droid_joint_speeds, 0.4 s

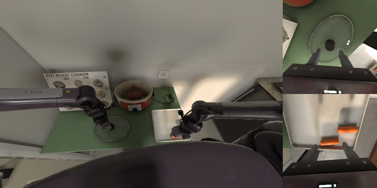R joints 79 81 -124 137 -57 -32 -44, 220 -275 55, 0 0 -100, 0 -100 0, 78. L joints 100 38 -124 120 -62 -7 99, 366 150 105, 0 0 -100, -93 -36 0, 56. Torso joints 854. Base. Head -12 54. Camera 127 -16 696, 57 -12 -81, -21 -98 0

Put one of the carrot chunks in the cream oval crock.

[-0.16, -0.12, -0.06, -0.15, 0.26, -0.09, -0.14, 0.29, 0.00, 0.00, 0.00, 0.00, 0.00, 0.00, 0.00, 0.49, 0.000, 0.000, 0.000, 0.000, 0.00, 0.00]
